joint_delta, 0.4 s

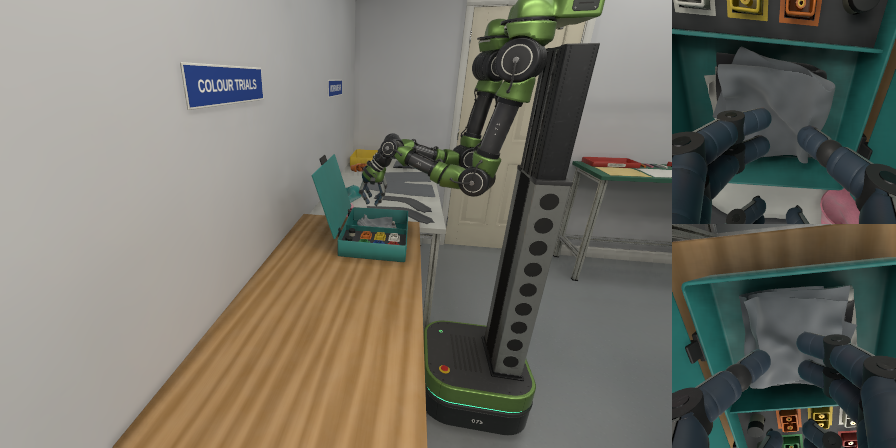R joints -22 4 104 -12 -70 -157, 525 -61 1016, 0 5 -100, -100 -1 0, 19, tips 0 -19 146, 12 18 147, -12 17 147. L joints -26 5 102 -15 -70 -153, 524 32 1016, 0 -5 -100, 100 0 0, 19, tips 0 19 146, 12 -18 147, -12 -18 147. Torso joints 799. Base. Camera 377 1435 1494, 20 -90 -38, -98 -21 0

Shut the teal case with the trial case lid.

R479455579490462512499t500500500i500500499m500500500 L476458576489458512499t500501500i500500499m500500499 B500500500
